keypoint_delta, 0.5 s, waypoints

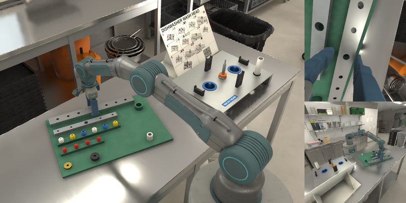R -293 996 1167, -7 98 17, -43 -18 89, 56. Base. Camera 1041, 0 64 77, 100 -1 0

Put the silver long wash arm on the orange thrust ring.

R502509497481493536516507466 B500500500
